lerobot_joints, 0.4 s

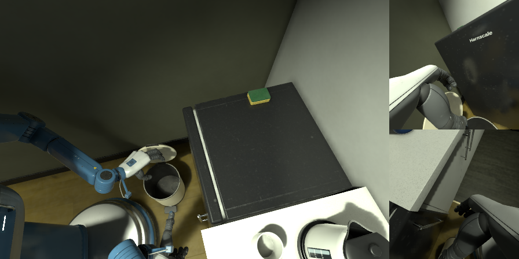R joints 2 12 -30 125 1 -104 132, 553 -68 807, 37 59 -72, 6 -79 -61, 136, tips 21 -16 175, 30 148 177, 6 149 178, -18 150 173, -40 147 146. L joints -15 35 -39 116 -40 -75 104, 477 277 650, 35 3 -94, -70 -65 -28, 92, tips 21 -10 177, 34 -123 178, 9 -123 178, -14 -57 94, -30 -56 84. Torso joints 431. Camera 670 -101 1722, 5 45 -89, 97 -23 -6
{"right_j1.pos": 1.7, "right_j2.pos": 12.5, "right_j3.pos": -29.7, "right_j4.pos": 125.1, "right_j5.pos": 1.3, "right_j6.pos": -103.8, "right_j7.pos": 132.4, "right_grip.pos": 100, "right_thumb_x.pos": 21.3, "right_thumb_y.pos": -15.5, "right_thumb_z.pos": 175.3, "right_index_x.pos": 29.9, "right_index_y.pos": 148.5, "right_index_z.pos": 177.0, "right_middle_x.pos": 5.7, "right_middle_y.pos": 149.2, "right_middle_z.pos": 177.9, "right_ring_x.pos": -17.8, "right_ring_y.pos": 149.7, "right_ring_z.pos": 172.7, "right_little_x.pos": -39.9, "right_little_y.pos": 147.1, "right_little_z.pos": 145.8, "left_j1.pos": -15.4, "left_j2.pos": 34.5, "left_j3.pos": -38.8, "left_j4.pos": 116.1, "left_j5.pos": -40.5, "left_j6.pos": -74.6, "left_j7.pos": 103.9, "left_grip.pos": 67, "left_thumb_x.pos": 21.2, "left_thumb_y.pos": -9.8, "left_thumb_z.pos": 176.6, "left_index_x.pos": 33.7, "left_index_y.pos": -122.9, "left_index_z.pos": 177.8, "left_middle_x.pos": 9.2, "left_middle_y.pos": -123.0, "left_middle_z.pos": 178.0, "left_ring_x.pos": -14.2, "left_ring_y.pos": -57.3, "left_ring_z.pos": 94.2, "left_little_x.pos": -30.0, "left_little_y.pos": -55.6, "left_little_z.pos": 84.3, "t1.pos": 431.0}

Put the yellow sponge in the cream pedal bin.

{"right_j1.pos": 1.8, "right_j2.pos": 12.4, "right_j3.pos": -29.7, "right_j4.pos": 125.1, "right_j5.pos": 1.3, "right_j6.pos": -103.9, "right_j7.pos": 132.4, "right_grip.pos": 100, "right_thumb_x.pos": 21.2, "right_thumb_y.pos": -15.5, "right_thumb_z.pos": 175.3, "right_index_x.pos": 29.9, "right_index_y.pos": 148.4, "right_index_z.pos": 177.0, "right_middle_x.pos": 5.6, "right_middle_y.pos": 149.1, "right_middle_z.pos": 178.0, "right_ring_x.pos": -17.8, "right_ring_y.pos": 149.7, "right_ring_z.pos": 172.7, "right_little_x.pos": -39.9, "right_little_y.pos": 147.0, "right_little_z.pos": 145.9, "left_j1.pos": -13.2, "left_j2.pos": 36.2, "left_j3.pos": -33.9, "left_j4.pos": 127.6, "left_j5.pos": -36.7, "left_j6.pos": -83.3, "left_j7.pos": 98.4, "left_grip.pos": 67, "left_thumb_x.pos": 21.4, "left_thumb_y.pos": -9.4, "left_thumb_z.pos": 176.6, "left_index_x.pos": 33.7, "left_index_y.pos": -123.1, "left_index_z.pos": 177.8, "left_middle_x.pos": 9.1, "left_middle_y.pos": -122.8, "left_middle_z.pos": 178.0, "left_ring_x.pos": -14.4, "left_ring_y.pos": -57.5, "left_ring_z.pos": 93.6, "left_little_x.pos": -29.6, "left_little_y.pos": -55.5, "left_little_z.pos": 84.4, "t1.pos": 431.2}
